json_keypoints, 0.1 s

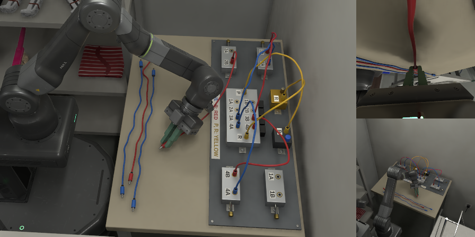R 517 -119 834, -51 -46 -72, 67 -74 0, 10. Base. Camera 584 -811 1948, -3 57 -82, 100 5 0
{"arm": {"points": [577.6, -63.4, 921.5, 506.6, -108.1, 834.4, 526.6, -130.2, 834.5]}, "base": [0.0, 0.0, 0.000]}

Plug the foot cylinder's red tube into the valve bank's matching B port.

{"arm": {"points": [576.6, -72.6, 959.2, 512.5, -107.7, 863.4, 524.4, -123.8, 863.5]}, "base": [0.0, -0.1, 0.000]}
